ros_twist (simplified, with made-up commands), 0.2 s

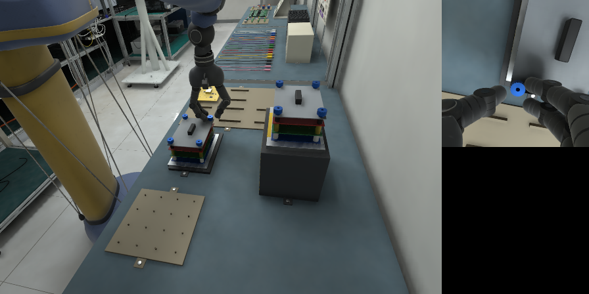R 577 -291 105, 1 0 -100, -99 16 -1, 22, tips 0 -23 176, 15 21 178, -15 21 178. Base. Camera 570 -1029 538, 3 78 -62, 99 -10 -7

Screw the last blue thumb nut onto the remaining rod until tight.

twist: {linear: {x: 0.000, y: -0.002, z: -0.001}, angular: {x: 0.00, y: 0.00, z: 0.00}}
gripper: {position: 0.015}
thumb: {thumb_x: 0.000, thumb_y: 0.021, thumb_z: 0.000}
index: {index_x: 0.000, index_y: -0.022, index_z: 0.000}
middle: {middle_x: 0.000, middle_y: -0.015, middle_z: 0.000}
cmd_vel: {linear: {x: 0.000, y: 0.000}, angular: {z: 0.00}}
